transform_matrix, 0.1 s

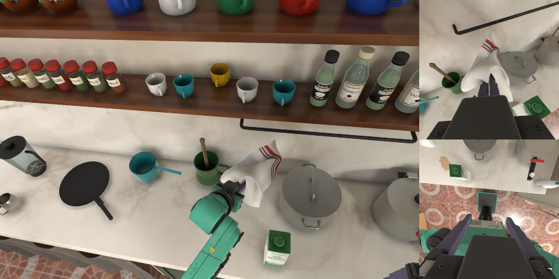R 271 -19 1508, 0 0 -100, 0 -100 0, 80. L 516 321 1351, 72 -28 -64, -36 -93 0, 2. Camera 140 282 2076, 58 19 -79, 18 -98 -10
right matrix: 1.000 -0.002 -0.003 0.271 -0.002 -1.000 0.001 -0.019 -0.003 -0.001 -1.000 1.508; gripper: 0.080
left matrix: 0.595 -0.360 0.719 0.516 -0.231 -0.933 -0.277 0.321 0.770 -0.001 -0.638 1.351; gripper: 0.002

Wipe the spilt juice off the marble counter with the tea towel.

right matrix: 1.000 -0.002 -0.001 0.270 -0.002 -1.000 0.002 -0.020 -0.001 -0.002 -1.000 1.508
left matrix: 0.679 -0.385 0.625 0.499 -0.287 -0.923 -0.257 0.317 0.676 -0.005 -0.737 1.301; gripper: 0.003
